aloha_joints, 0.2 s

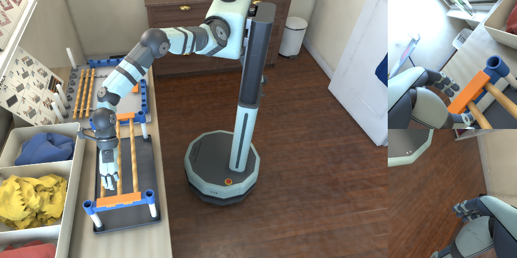R joints -10 3 3 29 36 63 6, -97 -348 557, -15 -52 -84, 96 12 -25, 81, tips 13 -10 103, 18 89 104, 3 90 105, -11 90 102. L joints 137 52 -40 60 32 -27 30, 262 794 1059, 1 2 -100, 41 -91 -1, 39, tips 13 -14 105, 20 -65 106, 5 -65 105, -8 -34 56. Torso joints 824. Base. Camera -133 1213 1854, 18 -65 -74, -96 -26 0
[2.383, 0.902, -0.693, 1.042, 0.566, -0.476, 0.521, 0.48, 0.013, -0.014, 0.105, 0.020, -0.065, 0.106, 0.005, -0.065, 0.105, -0.008, -0.034, 0.056, -0.170, 0.058, 0.059, 0.499, 0.620, 1.101, 0.102, 1.00, 0.013, -0.010, 0.103, 0.018, 0.089, 0.104, 0.003, 0.090, 0.105, -0.011, 0.090, 0.102, 0.824, 0.000, 0.000, 0.000]

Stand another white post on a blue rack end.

[2.401, 0.882, -0.690, 1.072, 0.573, -0.467, 0.523, 0.48, 0.013, -0.014, 0.104, 0.020, -0.065, 0.106, 0.005, -0.066, 0.105, -0.008, -0.034, 0.056, -0.171, 0.058, 0.059, 0.497, 0.619, 1.101, 0.101, 1.00, 0.013, -0.010, 0.103, 0.018, 0.089, 0.104, 0.003, 0.090, 0.105, -0.011, 0.090, 0.102, 0.824, 0.000, 0.000, 0.000]
